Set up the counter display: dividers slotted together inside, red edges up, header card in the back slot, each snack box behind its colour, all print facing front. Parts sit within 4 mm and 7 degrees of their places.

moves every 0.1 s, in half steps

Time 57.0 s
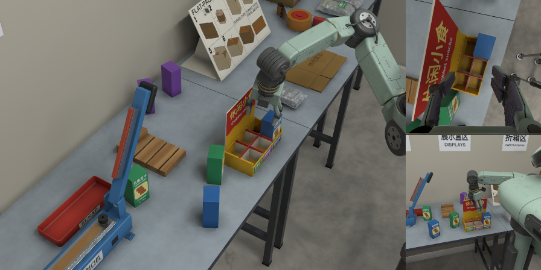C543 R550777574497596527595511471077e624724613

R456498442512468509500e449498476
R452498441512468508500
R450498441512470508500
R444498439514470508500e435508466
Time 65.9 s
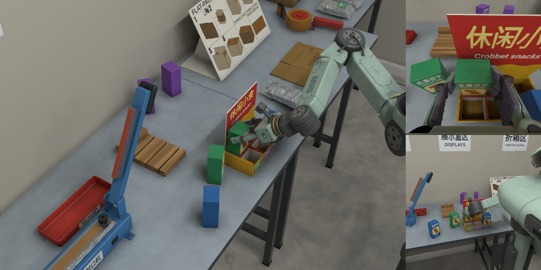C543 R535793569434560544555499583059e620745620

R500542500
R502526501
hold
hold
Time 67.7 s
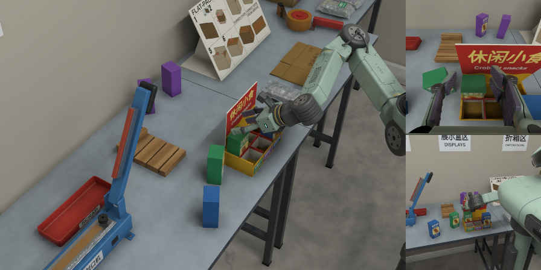C543 R535781568433560544555500584067e622741619

R496430482498496491500
R495454465496492484511
R491480448494490478500
R491496435491486473500
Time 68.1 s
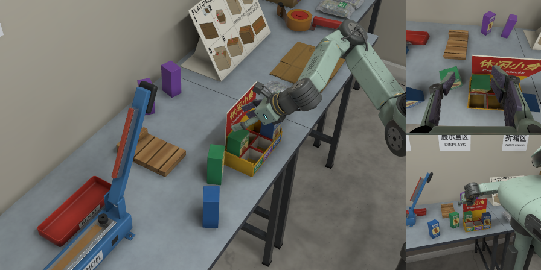C543 R534770560440571537549496587075e618735616

R487506434489484472500
R484508444489484472500
R476510458489482472500
R466512474488482474500
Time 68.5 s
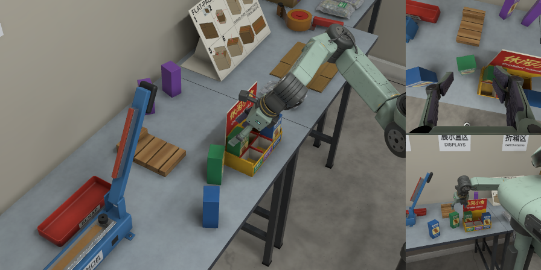C543 R530772549453585524536494593078e607735610

R456516492486482474500
R448518507486482475500
R444522516485482477500
R448526517487482480500
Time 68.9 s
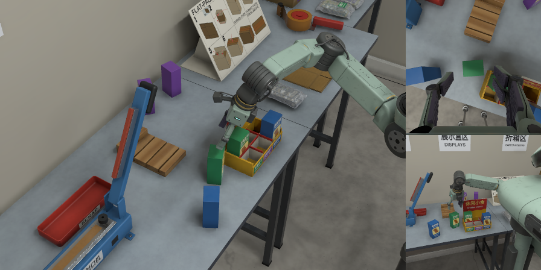C543 R518777550468594509523499597078e600741607

R465534513493488488500
R486538506497496495500
R498524501
R500508500
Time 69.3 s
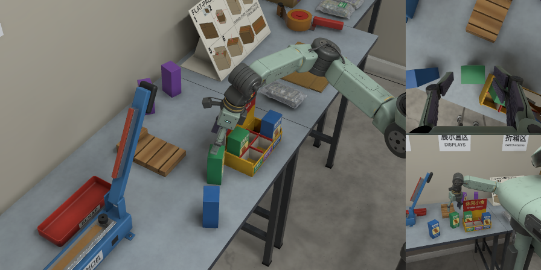C543 R515783551472596505519500598078e597746607

hold
hold
R502518501501498502500
R501536498
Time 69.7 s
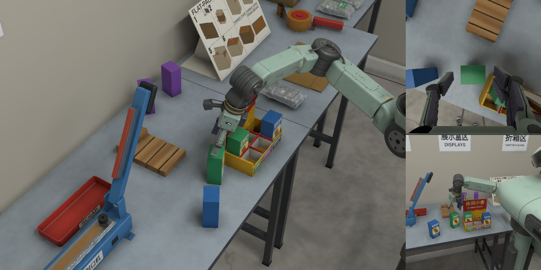C543 R515785551471595506518500598078e598746607

R500546500
R500546500
R500536500
R501524498
